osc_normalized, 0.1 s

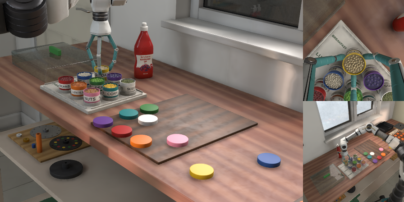R 592 -444 999, 1 0 -100, -67 -74 -1, 53, tips 0 -31 199, 28 17 200, -29 17 199. Base. Camera -1261 -307 1603, 91 -17 -37, -18 -98 2

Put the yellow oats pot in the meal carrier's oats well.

[0.000, 0.003, -0.013, 0.000, 0.000, 0.000, 0.56, 0.000, 0.000, 0.000, 0.000, 0.000, 0.000, 0.000, 0.000, 0.000, 0.000, 0.000, 0.000]
